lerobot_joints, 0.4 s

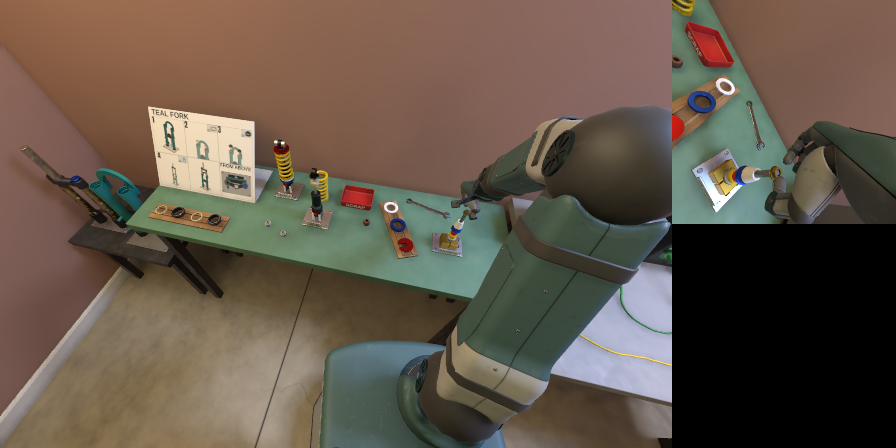R joints 22 20 119 7 -27, 535 -190 187, -10 -25 -96, 100 -1 -10, 11, tips 17 28 106, 17 65 108, 6 44 74. Torso joints 655. Base. Camera 14 176 798, 60 3 -80, 4 -100 0
{"j1.pos": 21.6, "j2.pos": 19.7, "j3.pos": 119.1, "j4.pos": 7.0, "j5.pos": -26.8, "grip.pos": 11, "thumb_x.pos": 17.1, "thumb_y.pos": 28.4, "thumb_z.pos": 106.3, "index_x.pos": 17.4, "index_y.pos": 65.3, "index_z.pos": 107.6, "middle_x.pos": 6.4, "middle_y.pos": 43.5, "middle_z.pos": 73.8, "t1.pos": 654.9, "forward.pos": 0.0, "left.pos": 0.0, "turn_left.pos": 0.0}

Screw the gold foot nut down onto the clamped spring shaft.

{"j1.pos": 18.8, "j2.pos": 22.2, "j3.pos": 113.0, "j4.pos": 19.8, "j5.pos": -66.0, "grip.pos": 12, "thumb_x.pos": 17.1, "thumb_y.pos": 28.5, "thumb_z.pos": 106.2, "index_x.pos": 17.3, "index_y.pos": 65.2, "index_z.pos": 107.5, "middle_x.pos": 6.4, "middle_y.pos": 43.7, "middle_z.pos": 73.9, "t1.pos": 654.9, "forward.pos": 0.0, "left.pos": 0.0, "turn_left.pos": 0.0}
